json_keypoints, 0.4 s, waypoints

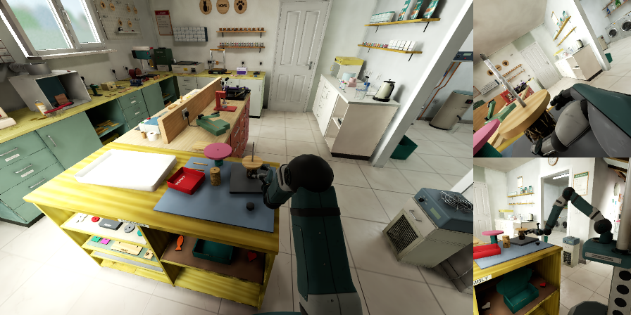R 732 63 939, 74 63 -24, 65 -76 0, 76, tips 15 2 124, 21 93 125, 4 93 125. Base. Head 0 36. Camera 27 172 1537, 81 0 -59, -1 -100 0
{"arm": {"points": [643.2, -11.8, 967.5, 701.2, 100.1, 938.7, 763.2, 26.6, 938.7], "thumb": [15.4, 2.0, 124.1], "index": [21.0, 92.9, 125.3], "middle": [4.4, 93.5, 125.4]}, "base": [0.0, 0.0, 0.000], "head": [-0.005, 0.626]}

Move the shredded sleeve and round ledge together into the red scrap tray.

{"arm": {"points": [675.3, 13.5, 967.8, 735.0, 121.2, 939.0, 788.6, 61.8, 939.0], "thumb": [15.4, 11.2, 124.2], "index": [21.0, 84.5, 125.3], "middle": [4.4, 85.2, 125.4]}, "base": [-0.1, 0.0, 0.000]}
